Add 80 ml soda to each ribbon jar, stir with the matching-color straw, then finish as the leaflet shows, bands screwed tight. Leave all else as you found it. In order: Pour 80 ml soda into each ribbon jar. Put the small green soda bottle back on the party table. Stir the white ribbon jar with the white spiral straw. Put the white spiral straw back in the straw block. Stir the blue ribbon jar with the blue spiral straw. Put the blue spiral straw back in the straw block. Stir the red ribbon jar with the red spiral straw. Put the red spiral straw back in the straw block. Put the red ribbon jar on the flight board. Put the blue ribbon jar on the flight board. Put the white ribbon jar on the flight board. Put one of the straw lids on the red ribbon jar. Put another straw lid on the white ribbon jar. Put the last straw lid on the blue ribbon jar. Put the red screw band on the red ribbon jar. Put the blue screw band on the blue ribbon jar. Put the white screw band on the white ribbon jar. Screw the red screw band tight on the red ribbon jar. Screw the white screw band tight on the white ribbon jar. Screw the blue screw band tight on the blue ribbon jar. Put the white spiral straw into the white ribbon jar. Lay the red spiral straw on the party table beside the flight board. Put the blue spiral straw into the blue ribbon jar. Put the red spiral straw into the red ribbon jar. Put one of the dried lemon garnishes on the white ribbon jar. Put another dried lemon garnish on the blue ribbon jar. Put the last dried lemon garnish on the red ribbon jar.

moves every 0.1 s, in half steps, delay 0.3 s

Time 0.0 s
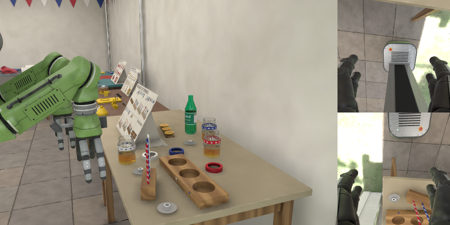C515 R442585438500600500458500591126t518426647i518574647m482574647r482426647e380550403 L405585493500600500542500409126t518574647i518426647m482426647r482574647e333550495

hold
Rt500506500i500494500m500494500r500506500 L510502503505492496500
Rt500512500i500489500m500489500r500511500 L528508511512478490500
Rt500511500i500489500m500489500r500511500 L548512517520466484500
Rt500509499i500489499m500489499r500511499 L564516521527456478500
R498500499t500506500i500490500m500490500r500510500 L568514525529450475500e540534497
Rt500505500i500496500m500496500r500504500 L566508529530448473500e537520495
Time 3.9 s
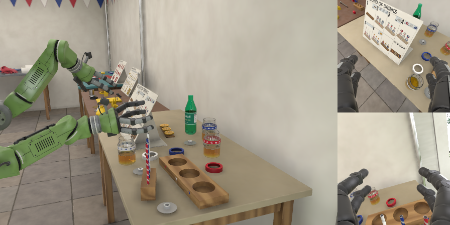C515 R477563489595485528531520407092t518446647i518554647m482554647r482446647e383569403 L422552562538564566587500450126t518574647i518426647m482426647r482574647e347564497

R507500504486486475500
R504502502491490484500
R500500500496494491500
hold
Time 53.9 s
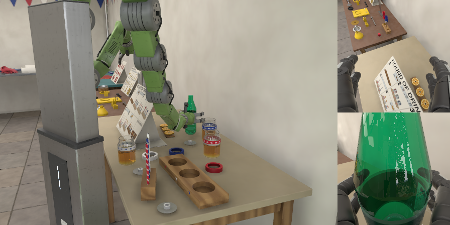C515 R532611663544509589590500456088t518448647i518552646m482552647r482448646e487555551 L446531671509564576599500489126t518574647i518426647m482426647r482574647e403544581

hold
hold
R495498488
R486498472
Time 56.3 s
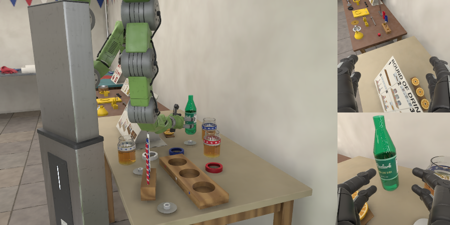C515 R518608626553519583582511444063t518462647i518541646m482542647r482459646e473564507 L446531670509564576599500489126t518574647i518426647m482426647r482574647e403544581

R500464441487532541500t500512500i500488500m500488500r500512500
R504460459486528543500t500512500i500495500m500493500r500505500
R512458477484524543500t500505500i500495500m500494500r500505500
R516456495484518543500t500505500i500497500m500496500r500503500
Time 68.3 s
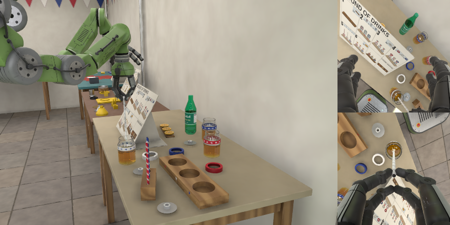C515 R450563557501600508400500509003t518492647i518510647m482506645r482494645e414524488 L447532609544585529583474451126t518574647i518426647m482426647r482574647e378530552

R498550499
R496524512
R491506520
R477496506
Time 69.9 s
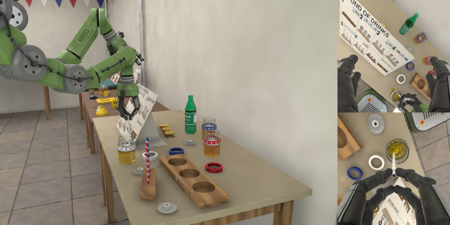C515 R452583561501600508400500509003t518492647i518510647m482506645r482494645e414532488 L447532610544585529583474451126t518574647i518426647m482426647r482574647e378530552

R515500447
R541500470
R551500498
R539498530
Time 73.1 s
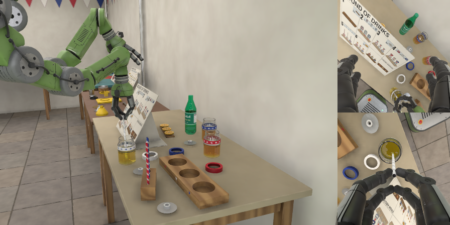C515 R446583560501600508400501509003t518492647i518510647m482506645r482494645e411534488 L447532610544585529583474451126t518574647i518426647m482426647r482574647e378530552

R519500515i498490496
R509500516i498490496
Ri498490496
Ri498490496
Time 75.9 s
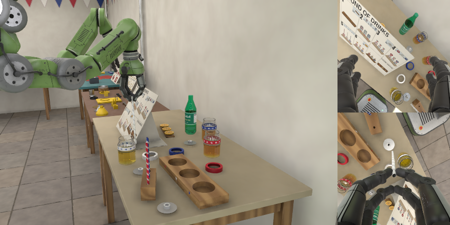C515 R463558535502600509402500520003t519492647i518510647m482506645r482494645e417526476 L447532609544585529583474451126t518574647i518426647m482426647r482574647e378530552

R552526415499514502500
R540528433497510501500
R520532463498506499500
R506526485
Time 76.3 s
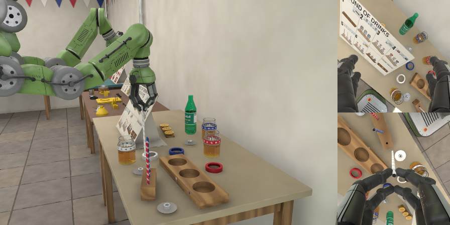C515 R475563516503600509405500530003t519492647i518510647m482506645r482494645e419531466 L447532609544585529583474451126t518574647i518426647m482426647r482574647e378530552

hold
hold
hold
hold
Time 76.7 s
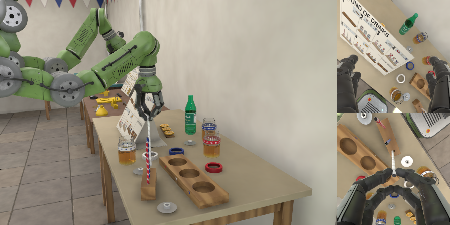C515 R480569509503600508406500534003t519492647i518510647m482506645r482494645e420535461 L447532609544585529583474451126t518574647i518426647m482426647r482574647e378530552

R499500497
hold
R496504498
R496510500
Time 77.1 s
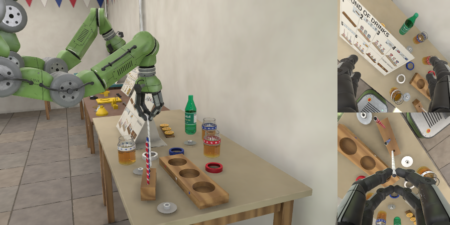C515 R480569510503600508406500534003t519492647i518510647m482506645r482494645e420535461 L447532609544585529583474451126t518574647i518426647m482426647r482574647e378530552

R493516501
R493518501
R493514501
R496508500
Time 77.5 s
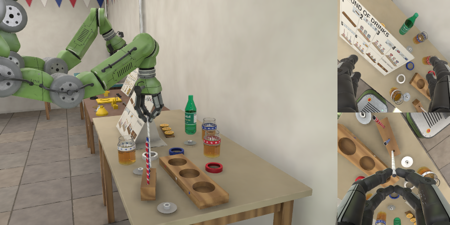C515 R479571510503600508406500534003t519492647i518510647m482506645r482494645e420536461 L447532609544585529583474451126t518574647i518426647m482426647r482574647e378530552

R496504498
hold
hold
R499498497
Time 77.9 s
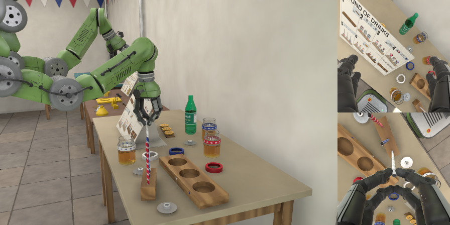C515 R478574510503600508406500534003t519492647i518510647m482506645r482494645e419538461 L447532609544585529583474451126t518574647i518426647m482426647r482574647e378530552

hold
hold
hold
hold
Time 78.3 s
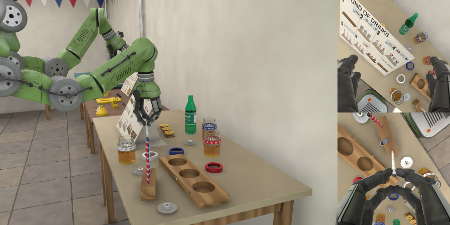C515 R478574510503600508406500534003t519492647i518510647m482506645r482494645e419539461 L447532609544585529583474451126t518574647i518426647m482426647r482574647e378530552

hold
R496498498
hold
R496504498
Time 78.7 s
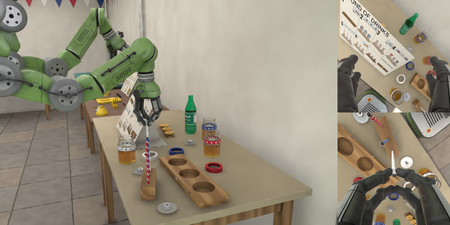C515 R478574510503600508406500534003t519492647i518510647m482506645r482494645e419539461 L447532609544585529583474451126t518574647i518426647m482426647r482574647e378530552

R499508497
R499506497
hold
hold
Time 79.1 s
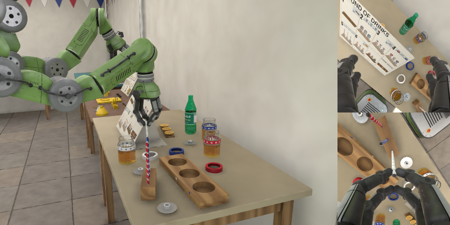C515 R478575511503600508406500534003t519492647i518510647m482506645r482494645e419539461 L447532609544585529583474451126t518574647i518426647m482426647r482574647e378530552

R497506496
R497518496t499506498i501489496
R500530496i501489496
R500536496i501490496
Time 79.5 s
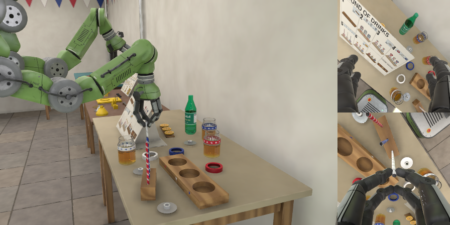C515 R478576511503600508406500534003t519492647i518510647m482506645r482494645e419539461 L447532609544585529583474451126t518574647i518426647m482426647r482574647e378530552

R501534494 L499498497
R502526492
R501514494
hold
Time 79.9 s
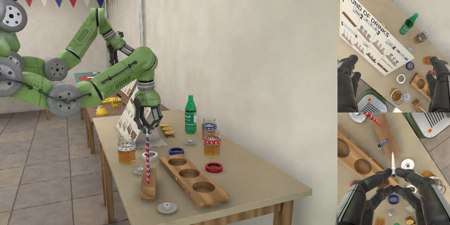C515 R478583510503600508406500534003t518491647i518510647m482506645r482494645e418542460 L447532609544585529583474451126t518574647i518426647m482426647r482574647e378530552

hold
hold
Rt500503499i500495498m500497499r500503499
Rt500499500i500499500m500499500r500501500
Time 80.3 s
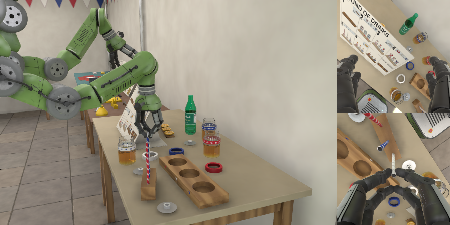C515 R479585509503600508406500534003t518491647i518510647m482506645r482494645e417544459 L447532609544585529583474451126t518574647i518426647m482426647r482574647e378530552

Ri500501500m500501500r500499500
Rt500499500i500502500m500502500r500498500
Rt500498500i500503500m500502500r500498500
Rt500497500i500503500m500503500r500497500
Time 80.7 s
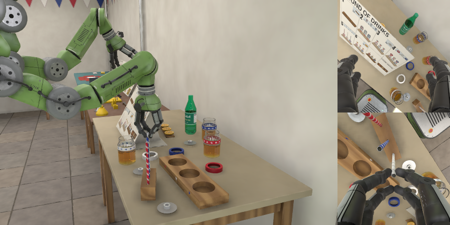C515 R479585509503600508406500534005t518490648i518510648m482507646r482493646e417544459 L447532609544585529583474451126t518574647i518426647m482426647r482574647e378530552

Rt500492499i500507499m500509500r500491500
Rt500492499i500508499m500510500r500489500
Rm500509501r500491501
Ri500503500
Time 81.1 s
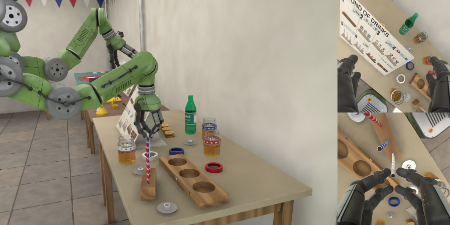C515 R479585509503600508406500534010t518487648i518513648m482509646r482491646e417544459 L447532609544585529583474451126t518574647i518426647m482426647r482574647e378530552

hold
Rr500499500
Rr500499500
hold
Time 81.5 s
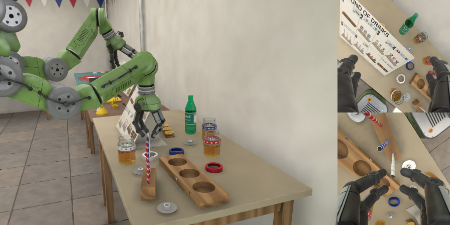C515 R479585509503600508406500534024t518480647i518520647m482519646r482481647e417544459 L447532609544585529583474451126t518574647i518426647m482426647r482574647e378530552

R498486495
R498464487501498498500
R500454462501492494500
R504460420502482488500
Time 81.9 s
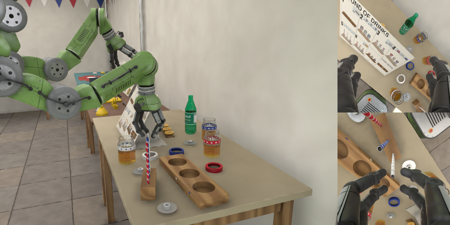C515 R479585509503600508406500534024t518480647i518520647m482519647r482480647e417544459 L447532609544585529583474451126t518574647i518426647m482426647r482574647e378530552

R506468392504476484500
R505472380505474482500
R508476379505476482500
R510484380503482486500
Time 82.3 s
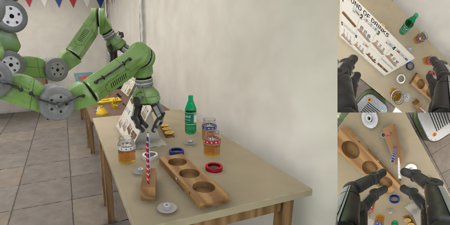C515 R479577498509599510403506525024t518480647i518520647m482519647r482480647e415543455 L447532610544585529583474451126t518574647i518426647m482426647r482574647e378530552

R510494383504490488500
R510502383505496491500
R510508383505502496500
R510516383505508498500
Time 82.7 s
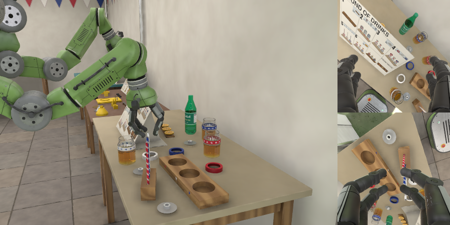C515 R481572473519597517402517511024t518480647i518520647m482519647r482480647e405546442 L447532609544585529583474451126t518574647i518426647m482426647r482574647e378530552

R510524383506514501500
R510526383505516503500
R502526386505514507500
R487528389506510514500
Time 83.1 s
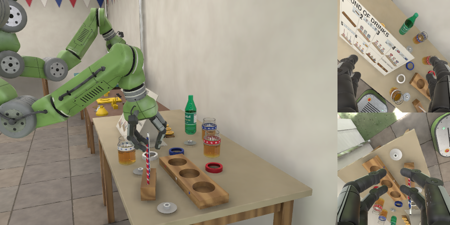C515 R484575448522595521403519515024t518480647i518520647m482519647r482480647e401548435 L447532609544585529583474451126t518574647i518426647m482426647r482574647e378530552

R471524394505506521500
R454516399504500527500
R442500405497496523500
R434478415488492514500
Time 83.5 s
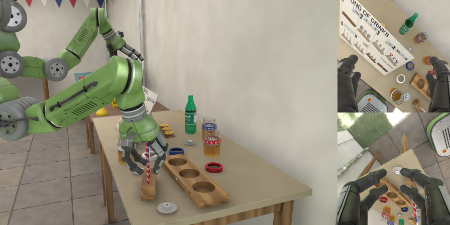C515 R483581423516596525403510524024t518480647i518520647m482519647r482480647e403548429 L447532609544585529583474451126t518574647i518426647m482426647r482574647e378530552

R433464426485492508500
R439458436483492502500
R452464449484492500500
R468476467488494501500
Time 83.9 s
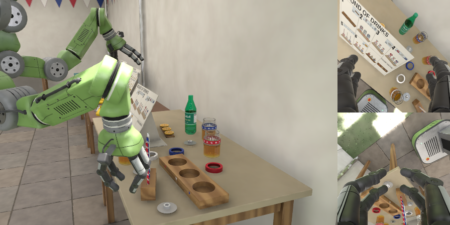C515 R470579403503598522402498521024t518480647i518520647m482519647r482480647e403540424 L447532609544585529583474451126t518574647i518426647m482426647r482574647e378530552

R482488483
hold
R498498499
hold
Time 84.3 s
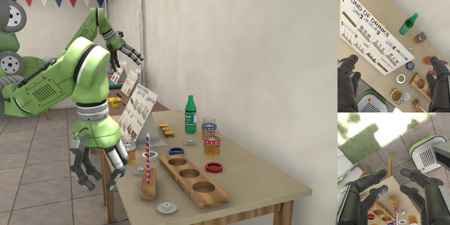C515 R461573393502599513401500517024t518480647i518520647m482519647r482480647e398534425 L447532609544585529583474451126t518574647i518426647m482426647r482574647e378530552

hold
hold
hold
R497500501
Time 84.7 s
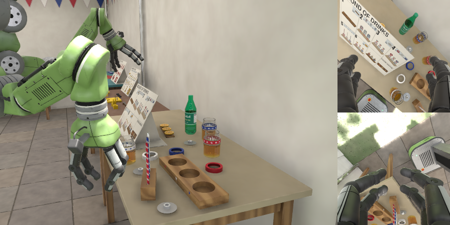C515 R461573393502599513401500516024t518480647i518520647m482519647r482480647e398533425 L447532609544585529583474451126t518574647i518426647m482426647r482574647e378530552

R497500501
hold
hold
B501501500
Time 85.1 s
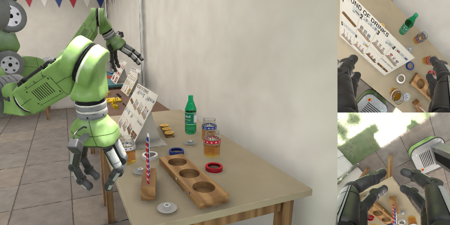C515 R461573393502599513401500516024t518480647i518520647m482519647r482480647e398533425 L447532609544585529583474451126t518574647i518426647m482426647r482574647e378530552

B503506500
B506512500
B510519500
B513525500
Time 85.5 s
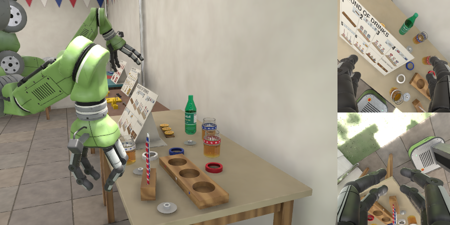C515 R461573393502599513401500516024t518480647i518520647m482519647r482480647e397533425 L447532609544585529583474451126t518574647i518426647m482426647r482574647e378530552

B516531500
B519536500
B522541500
B524545501
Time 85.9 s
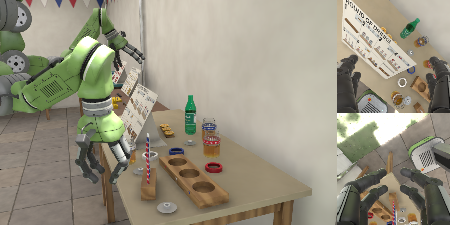C515 R462573403502599513401500516024t518480647i518520647m482519647r482480647e399533434 L449531619544585530583474451126t518574647i518426647m482426647r482574647e379530561

B526550501
B528554500
R495498504498500499500 B530557500
B532559500
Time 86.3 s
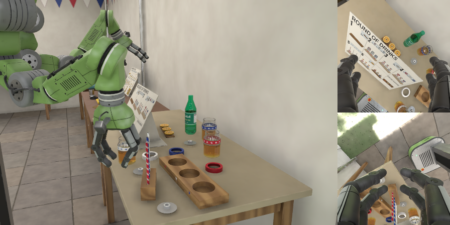C515 R466573424502599513401500516024t518480647i518520647m482519647r482480647e402533453 L452532640544585530583474451126t518574647i518426647m482426647r482574647e382530580

R498498504 B533561500
B533563501
B533564501
B533564500
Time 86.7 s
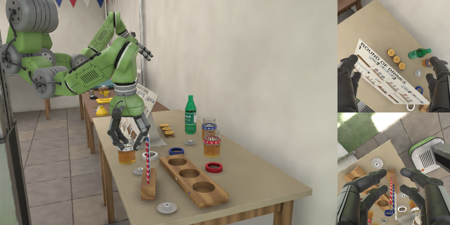C515 R470573453502599512401500516024t518480647i518520647m482519647r482480647e406533481 L456532669544585529583474451126t518574647i518426647m482426647r482574647e386530608

B533564500
B533562500
B532560501
B531558501
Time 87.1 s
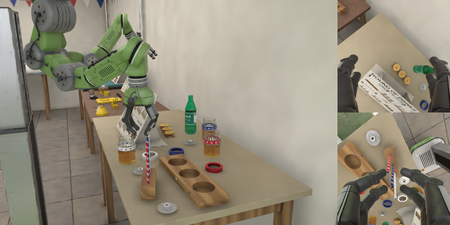C515 R475573484502599512401500516024t518480647i518520647m482519647r482480647e410533512 L461532700544585529583474451126t518574647i518426647m482426647r482574647e391530639

B529555500
B527551500
B525547500
B523543500
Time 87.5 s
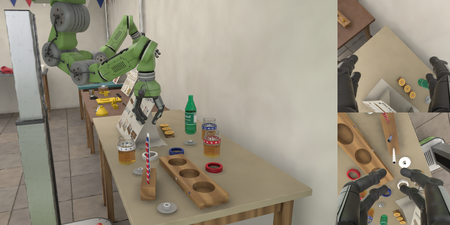C515 R479573514502599512401500516024t518480647i518520647m482519647r482480647e415533542 L465532730544585529583474452126t518574647i518426647m482426647r482574647e395530668

B520538500
B517532500
B514526500
B510520500
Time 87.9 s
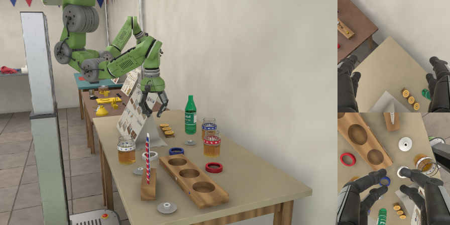C515 R482573536502599512401500516024t518480647i518520647m482519647r482480647e418533565 L468532752544585529583474452126t518574647i518426647m482426647r482574647e398530692

B507514501
B504508500
hold
hold
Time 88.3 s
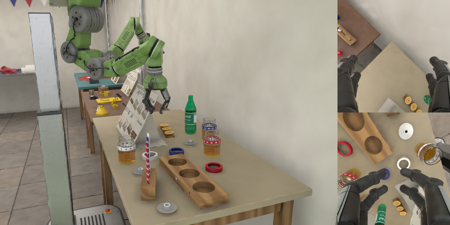C515 R484573548502599512401500516024t518480647i518520647m482519647r482480647e420533578 L470532764544585529583474452126t518574647i518426647m482426647r482574647e400530705

hold
hold
R499498502
hold
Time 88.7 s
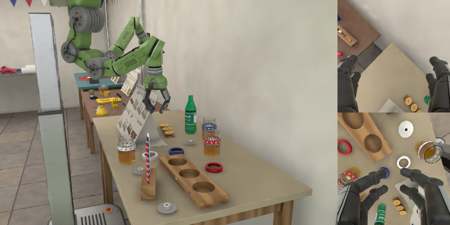C515 R484573549502599512401500516024t518480647i518520647m482519647r482480647e421533580 L470532765544585530583474451126t518574647i518426647m482426647r482574647e401530707

hold
hold
hold
R495502470
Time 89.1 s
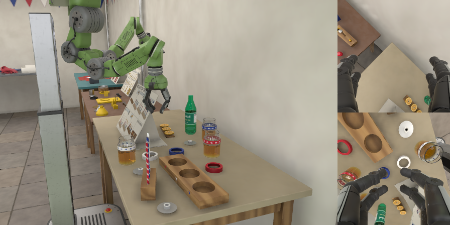C515 R484573549502599512401500516024t518480647i518520647m482519647r482480647e421533580 L470532765544585530583474452126t518574647i518426647m482426647r482574647e401530707

R491504441500498500500
R489506415500496500500
R488508396500496500500
R487508389501496498500
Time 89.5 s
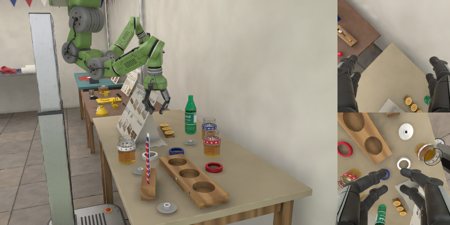C515 R484573545502599512401500516024t518480647i518520647m482519647r482480647e421533580 L470532765544585530583474452126t518574647i518426647m482426647r482574647e401530707

R486506386501496498500e529478438 Le500502500
R485506388498496499500
R485506392498496499500
R486506407498496499500
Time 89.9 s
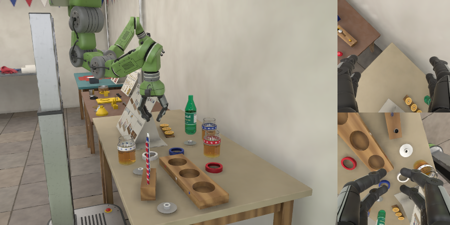C515 R482575523502599514401500513024t518480647i518520647m482519647r482480647e427531569 L470532765544585529583474451126t518574647i518426647m482426647r482574647e401530707

R490504422
R492502448496498498500
R494500469
hold
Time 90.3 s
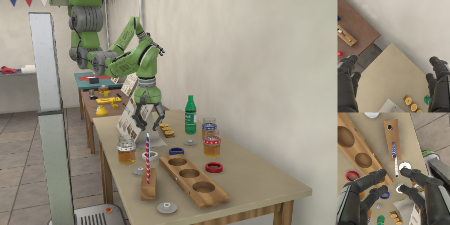C515 R479577501501599515400500510024t518480647i518520647m482519647r482480647e433526555 L470532764544585530583474451126t518574647i518426647m482426647r482574647e401530707

R498498499
hold
R497498501
R497500501
